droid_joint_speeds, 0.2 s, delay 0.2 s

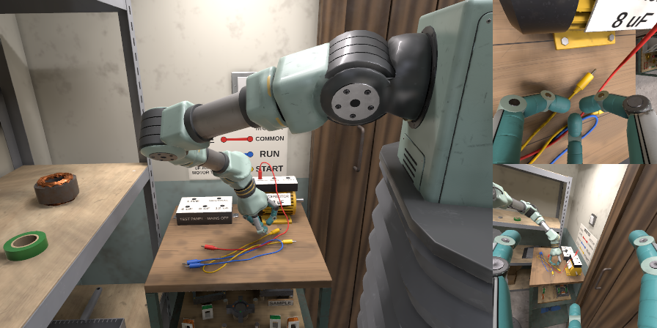R joints 44 36 -1 107 -91 99 -135, 449 -156 519, 3 100 -9, 95 -6 -29, 142, tips 0 -82 147, 71 41 147, -71 41 147. L joints 28 72 -63 95 97 -45 154, 410 408 37, 27 -32 -91, 58 -70 42, 14, tips 0 15 132, 13 -8 132, -13 -8 133. Torso joints 493. Base. Camera -415 251 558, 91 24 -35, 25 -97 -2

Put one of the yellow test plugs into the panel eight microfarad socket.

[0.00, 0.00, 0.00, 0.01, 0.00, 0.00, 0.01, 0.00, 0.000, 0.000, 0.000, 0.000, 0.000, 0.000, 0.000, 0.000, 0.000, -0.03, -0.06, 0.00, -0.07, -0.02, 0.04, -0.04, 0.90, 0.000, 0.000, 0.000, 0.000, 0.000, 0.000, 0.000, 0.000, 0.000, 0.000, 0.000, 0.000, 0.00]
